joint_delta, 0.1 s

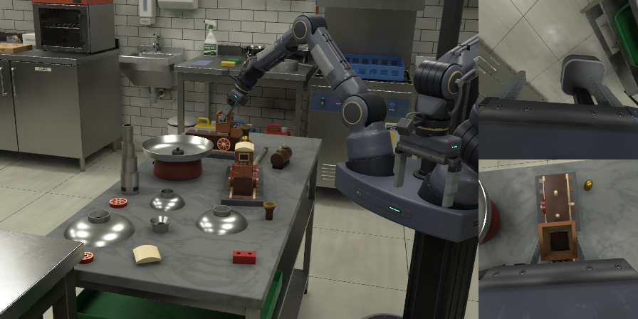R joints 80 28 -4 74 -151 -37 124, 196 -797 938, 34 -36 -87, -73 -68 0, 56. L joints -2 11 -10 97 -19 71 -1, 422 318 1053, 0 0 -100, 0 -100 0, 110. Torso joints 517. Base. Camera 1289 960 1441, -53 -79 -31, -84 54 3

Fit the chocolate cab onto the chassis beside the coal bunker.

R481506470504531503478490 L500500500500500501500500
